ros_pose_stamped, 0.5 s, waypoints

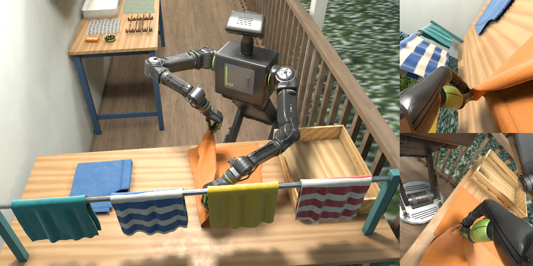R 354 -18 975, 9 -14 -99, -56 81 -17, 0, tips 16 39 125, 22 52 126, 8 51 125, -12 47 122, -28 49 109. L 725 170 911, 38 2 -93, -58 78 -22, 0, tips 19 -43 124, 18 -57 125, 7 -49 126, -12 -47 121, -27 -49 109. Base. Camera 1520 626 2119, -64 -39 -66, -50 87 -3
right_pose: {position: {x: 0.3535, y: -0.0175, z: 0.9748}, orientation: {x: -0.299, y: 0.951, z: -0.082, w: 0.021}}
right_gripper: {position: 0.0000}
right_thumb: {thumb_x: 0.0159, thumb_y: 0.0389, thumb_z: 0.1251}
right_index: {index_x: 0.0217, index_y: 0.0519, index_z: 0.1262}
right_middle: {middle_x: 0.0077, middle_y: 0.0510, middle_z: 0.1252}
right_ring: {ring_x: -0.0125, ring_y: 0.0466, ring_z: 0.1221}
right_little: {little_x: -0.0281, little_y: 0.0486, little_z: 0.1094}
left_pose: {position: {x: 0.7248, y: 0.1704, z: 0.9111}, orientation: {x: -0.326, y: 0.926, z: -0.053, w: 0.185}}
left_gripper: {position: 0.0000}
left_thumb: {thumb_x: 0.0190, thumb_y: -0.0426, thumb_z: 0.1240}
left_index: {index_x: 0.0177, index_y: -0.0570, index_z: 0.1253}
left_middle: {middle_x: 0.0068, middle_y: -0.0493, middle_z: 0.1255}
left_ring: {ring_x: -0.0124, ring_y: -0.0467, ring_z: 0.1211}
left_little: {little_x: -0.0273, little_y: -0.0487, little_z: 0.1093}
base: {forward: 0.0000, left: 0.0000, turn_left: 0.000}

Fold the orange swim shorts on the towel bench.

right_pose: {position: {x: 0.3536, y: -0.0173, z: 0.9749}, orientation: {x: -0.298, y: 0.951, z: -0.079, w: 0.022}}
right_thumb: {thumb_x: 0.0204, thumb_y: 0.0798, thumb_z: 0.1017}
right_index: {index_x: 0.0185, index_y: 0.0280, index_z: 0.1142}
right_middle: {middle_x: 0.0049, middle_y: 0.0405, middle_z: 0.1195}
right_ring: {ring_x: -0.0124, ring_y: 0.0464, ring_z: 0.1220}
right_little: {little_x: -0.0280, little_y: 0.0485, little_z: 0.1094}
left_pose: {position: {x: 0.7415, y: 0.1458, z: 0.9105}, orientation: {x: -0.329, y: 0.925, z: -0.049, w: 0.184}}
left_thumb: {thumb_x: 0.0209, thumb_y: -0.0794, thumb_z: 0.1022}
left_index: {index_x: 0.0201, index_y: -0.0365, index_z: 0.1163}
left_middle: {middle_x: 0.0046, middle_y: -0.0375, middle_z: 0.1187}
left_ring: {ring_x: -0.0124, ring_y: -0.0463, ring_z: 0.1217}
left_little: {little_x: -0.0271, little_y: -0.0493, little_z: 0.1093}
base: {forward: -0.0162, left: 0.0240, turn_left: 0.000}
